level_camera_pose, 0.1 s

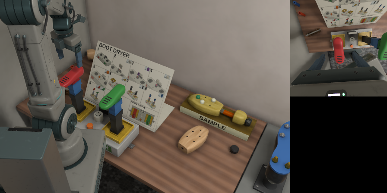R -293 711 977, 0 100 1, 83 0 -55, 90. Base. Camera 1059, 0 68 73, 100 -1 0
R427678494500600501583500445090 B500500500

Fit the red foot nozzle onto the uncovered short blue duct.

R427675494500600501583500445090
